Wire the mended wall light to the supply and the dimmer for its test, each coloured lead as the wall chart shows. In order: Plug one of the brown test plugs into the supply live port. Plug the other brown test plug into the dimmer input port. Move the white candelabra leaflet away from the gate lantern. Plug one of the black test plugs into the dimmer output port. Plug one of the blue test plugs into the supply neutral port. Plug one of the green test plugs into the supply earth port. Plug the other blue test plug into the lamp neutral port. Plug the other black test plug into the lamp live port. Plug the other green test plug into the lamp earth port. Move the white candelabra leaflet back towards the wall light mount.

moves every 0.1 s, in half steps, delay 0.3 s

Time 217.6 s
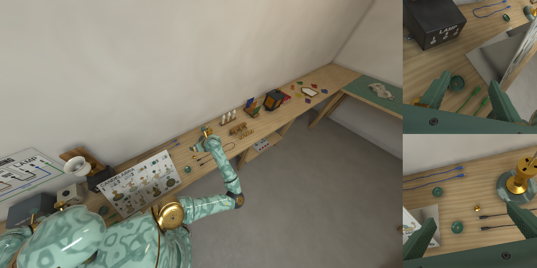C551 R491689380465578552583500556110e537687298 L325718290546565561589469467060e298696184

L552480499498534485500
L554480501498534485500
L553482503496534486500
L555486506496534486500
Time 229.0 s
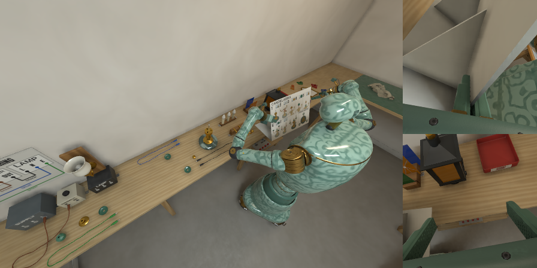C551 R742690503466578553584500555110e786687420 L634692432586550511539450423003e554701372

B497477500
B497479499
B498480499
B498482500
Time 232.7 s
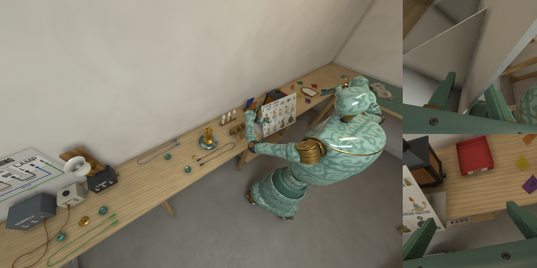C551 R766689515466578553584500554110e810687431 L641732468586550512540450423045e590711389

L431462488500496500486
L424466484502490501500
L427474480501480502500e466496452
L435482481503470505500
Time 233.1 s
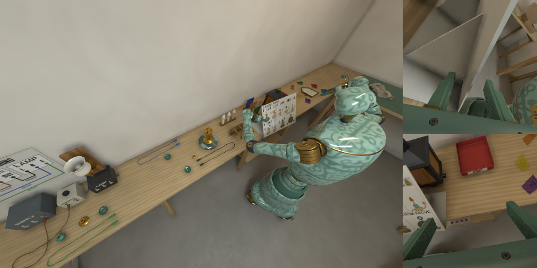C551 R766689515466578553584500554110e810687431 L633726467586550512540450423045e585707388

L444492479502464507500
L446496480502462507500
L446498478502464507500
L446498478502464507500
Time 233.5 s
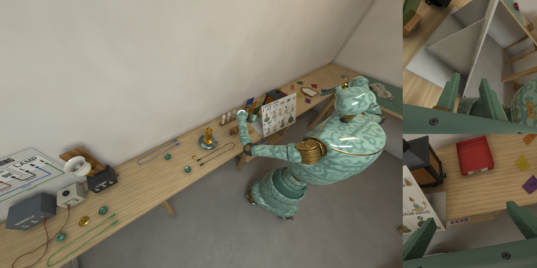C551 R766689515466578553584500555110e810687431 L618721463582552525551452429031e578706379

L449500476502462507500
L450502477500462506500
L451502475500464506500
L449502475500464506500
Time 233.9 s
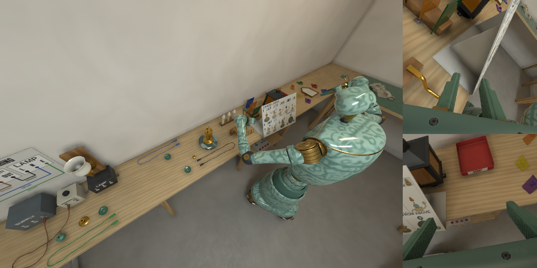C551 R766689515466578553584500555110e810687431 L606721459569555546571457445031e573707363

L450504473498462508500e495496438
L450504473498462508500
L450504473498462508500
L452504473496464505500
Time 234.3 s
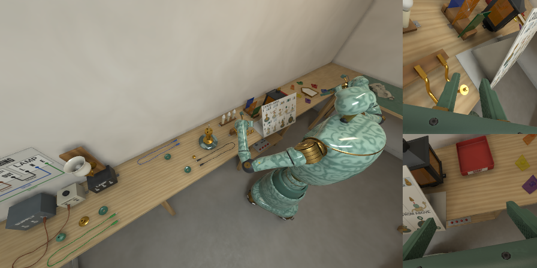C551 R766689515466578553584500555110e810687431 L595721453551558563586461467031e571707349

L450506473496464505500
L450506471496462507500
L451506469496462507500
L451506469494462505500e504490466
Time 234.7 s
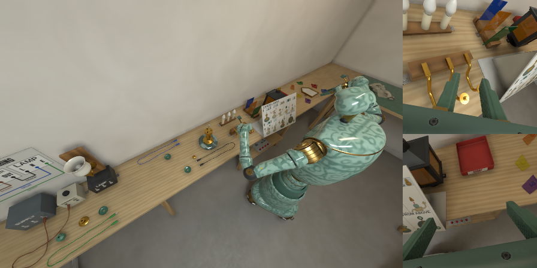C551 R766689515466578553584500555110e810687431 L585722448529562573593465493031e570704337

L451506469494462505500
L451506469494462505500
L453508467494464505500
L451508467494462505500
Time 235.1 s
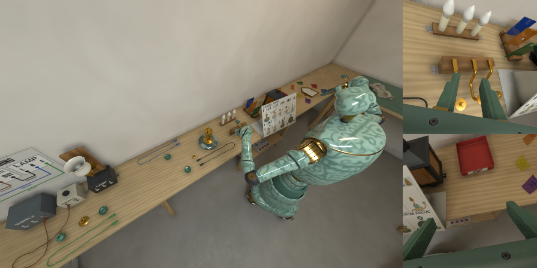C551 R766689515466578553584500555110e810687431 L574723441506565576593469520031e570701329

L451508467493462504500
L452508465493462504500
L452508465491462502500
L454508464491462502500
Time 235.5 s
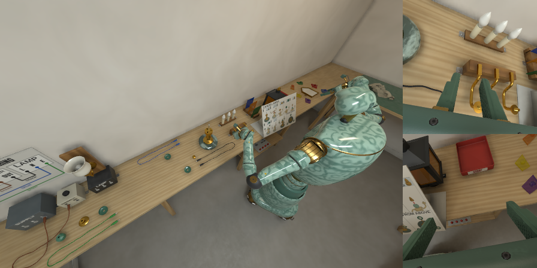C551 R766689515466578553584500554110e810687431 L564725434483568572585473545031e571699324

L454508464493462502500
L454510464491462502500
L454508464492462500500
L454508464492462500500
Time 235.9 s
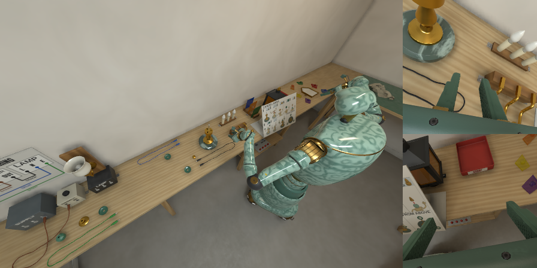C551 R766689515466578553584500554110e810687431 L554726427464571560570478568031e572699323

L457510462492462500500
L458512460492462498500
L458512460492462498500
L457510462492462498500
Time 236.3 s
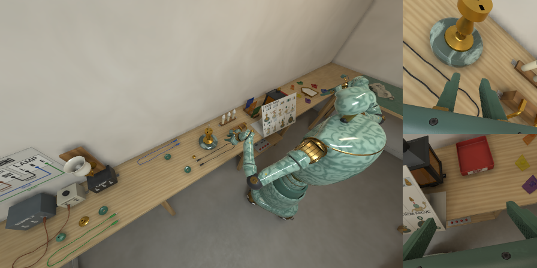C551 R766689515466578553584500554110e810687431 L545728419449574544549483586031e572700324

L459510463492462498500
L459512461493462496500
L459512461493462496500
L459512461493462496500
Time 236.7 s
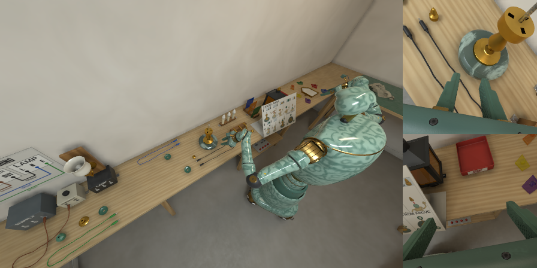C551 R766689515466578553584500554110e810687431 L535730411440576525523487596031e572702327

L461514461493462496500
L461516461493462494500
L461516461495462494500
L461518461495462494500
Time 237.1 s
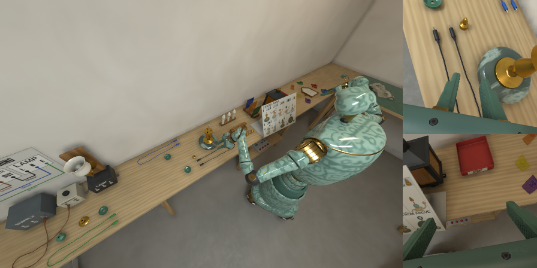C551 R766689515466578553584500554110e810687431 L527733403438579504496492600031e572704331

L461518461495462494500
L461522461495462494500
L460528465497470495500
L459538469499484498500
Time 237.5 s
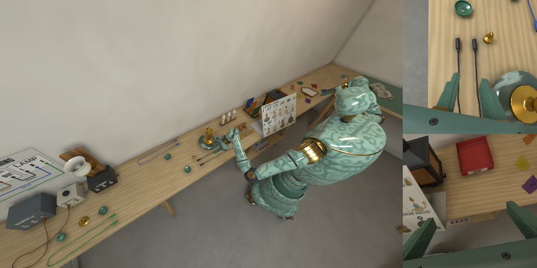C551 R766689515466578553584500554110e810687431 L519736395443581484468496595031e572706336

L466534475
L481516486
hold
hold
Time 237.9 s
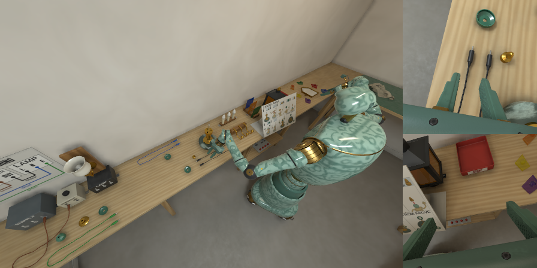C551 R766689515466578553584500554110e810687431 L510743387451582471449500586031e571706341

hold
hold
L488518492
L473536486
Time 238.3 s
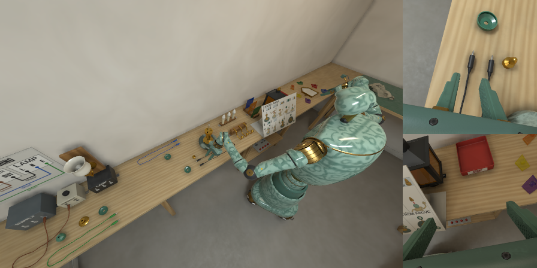C551 R766689515466578553584500554110e810687431 L508745386451582471449500586031e571706340

L464546481
L464546481
L468544482
L471540485
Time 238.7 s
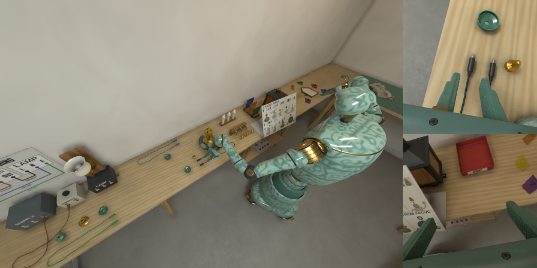C551 R766689515466578553584500554110e810687431 L504750384451582471449500586031e571706340

L476532489
L484524491
L492518493
L495512496
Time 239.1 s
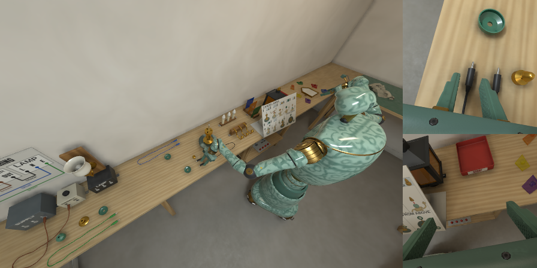C551 R766689515466578553584500554110e810687431 L498759380451582471449500586031e571706341

L496506499
L498502499
hold
hold
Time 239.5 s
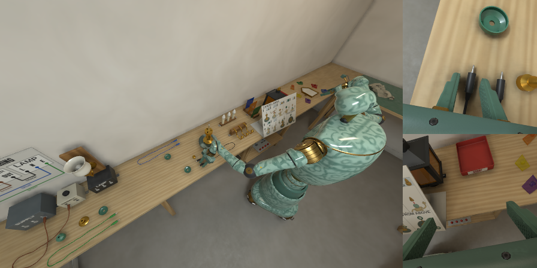C551 R766689515466578553584500554110e810687431 L496762379451582471449500586031e571706342

L498502499500502500469
L498500499
hold
hold
hold
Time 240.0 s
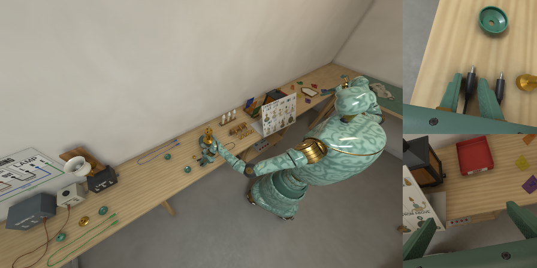C551 R766689515466578553584500554110e810687431 L496762379451582471450501586013e571706342

L502476501
L506448502501502502500
L507418504503506505500
L507400504502510509500e487470461
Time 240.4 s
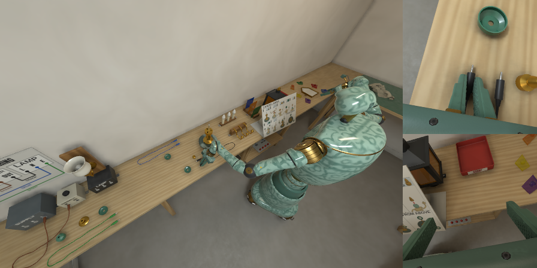C551 R766689515466578553584500554110e810687431 L496762379451582471450500586012e571706342

L508388507502516513500
L510384509504522516500
L511380512507526519500
L513380512507528519500
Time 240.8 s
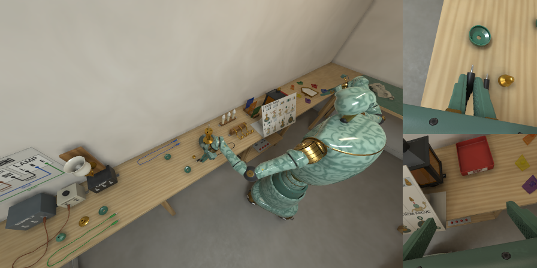C551 R766689515466578553584500554110e810687431 L497744380445580475455496589012e570702336

L514380515507530519500
L518382516509532519500
L522380517509534519500
L527378521506536521500
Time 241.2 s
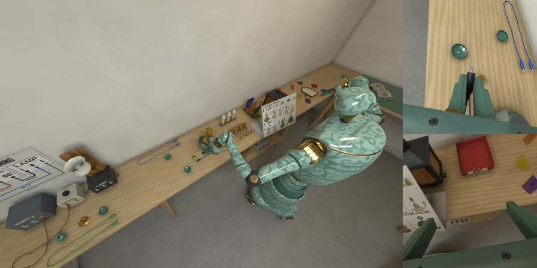C551 R766689515466578553584500554110e810687431 L500720383431572491474487596012e568693325

L531382524507536519500
L532384524507536519500
L536384521505536518500
L540384520503534518500
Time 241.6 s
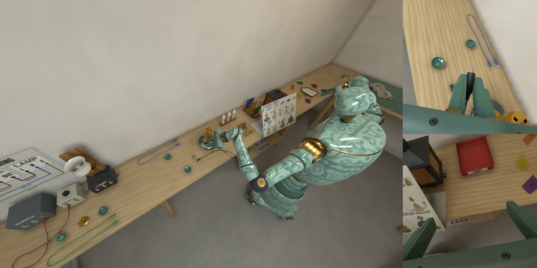C551 R766689515466578553584500554110e810687431 L504695387422562512500480598012e568678313

L544386521503534518500
L547388524503536518500
L549388525503536518500
L551392525501534517500
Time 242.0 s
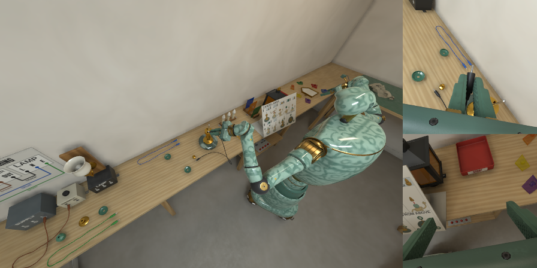C551 R766689515466578553584500554110e810687431 L512672392422552534527479594012e569679312

L555392527501536519500
L557396527501536519500
L559398528503536520500
L561396526503536520500
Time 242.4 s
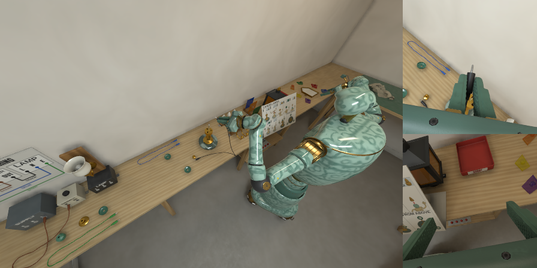C551 R766689515466578553584500554110e810687431 L522649398427542554552483584012e567672312

L563396527502534521500
L565398528502534521500
L565400528504534522500
L565400528506536521500
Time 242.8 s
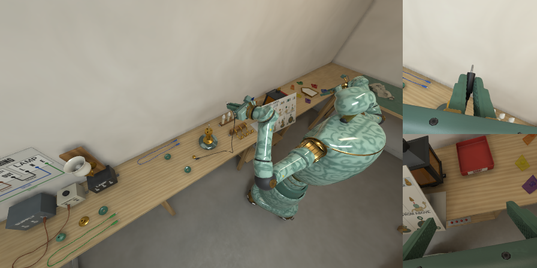C551 R766689515466578553584500554110e810687431 L534627404438532572574491567012e568659310

L565402528506536521500
L567404526508534521500e514446508
L567402526510534522500
L565402526511534520500
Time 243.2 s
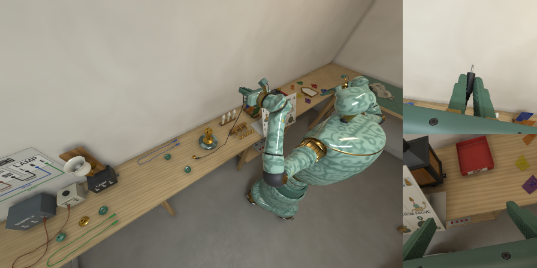C551 R766689515466578553584500554110e810687431 L548606410454523586588503547012e572643309

L565398526511534518500
L564398523514534517500
L561394520514532517500
L551396517515526513500
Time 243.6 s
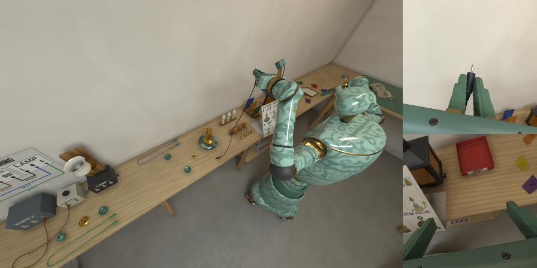C551 R766689515466578553584500554110e810687431 L562586416474512596596514525012e575631311

L536408513514518508500
L519430506509512505500
L506458502506506502500
hold
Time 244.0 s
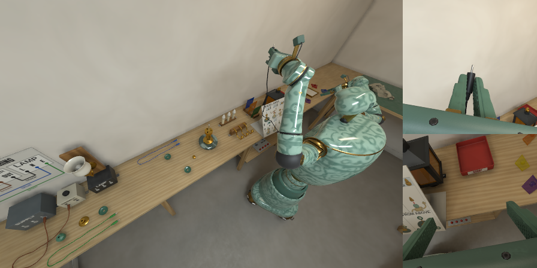C551 R766689515466578553584500554110e810687431 L574565421493502600597523506012e579619317

hold
L499500498
hold
hold
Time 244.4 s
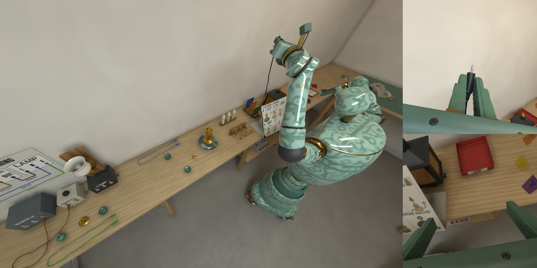C551 R766689515466578553584500554110e810687431 L575557421497498600597524503012e580615322

hold
hold
hold
hold
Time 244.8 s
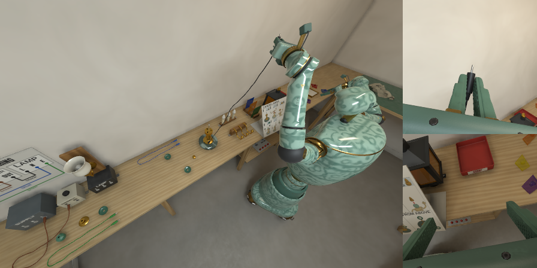C551 R766689515466578553584500554110e810687431 L575557421497498600597524503012e580615321

hold
hold
hold
hold
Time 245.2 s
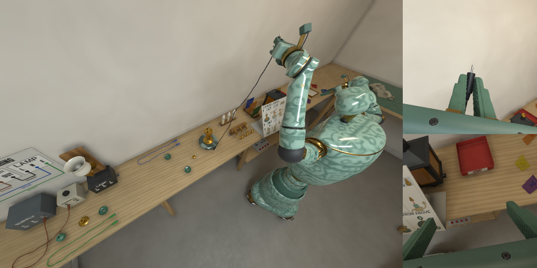C551 R766689515466578553584500554110e810687431 L575557421497498600597524503012e580615321

hold
hold
hold
hold
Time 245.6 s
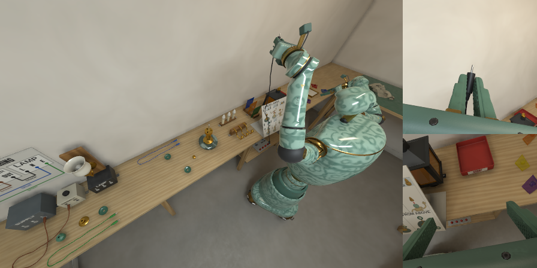C551 R766689515466578553584500554110e810687431 L575557421497498600597524503012e580615321

hold
hold
hold
hold
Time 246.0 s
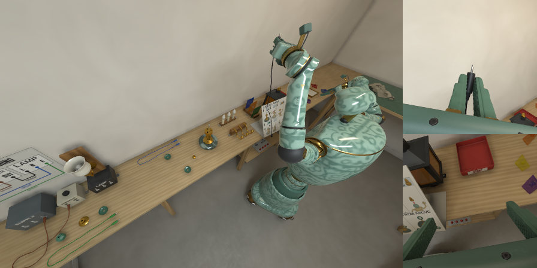C551 R766689515466578553584500554110e810687431 L575557421497498600597524503012e580615321

hold
hold
hold
hold
